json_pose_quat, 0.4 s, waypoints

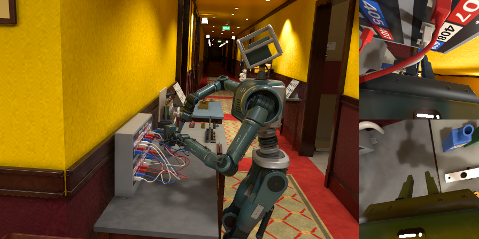R 459 -285 160, 34 0 -94, 1 -100 0, 30. L 553 -47 200, 71 -70 0, 0 0 100, 13. Base. Camera 283 1740 645, 9 -98 -20, -99 -10 4
{"right": {"position": [0.459, -0.285, 0.160], "rotation": [0.001, 0.985, 0.003, 0.173], "gripper": 0.030}, "left": {"position": [0.553, -0.047, 0.200], "rotation": [0.654, 0.652, 0.272, 0.272], "gripper": 0.013}, "base": [0.000, 0.000, 0.000]}

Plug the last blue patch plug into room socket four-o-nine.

{"right": {"position": [0.459, -0.284, 0.160]}, "left": {"position": [0.570, -0.047, 0.199], "gripper": 0.000}}
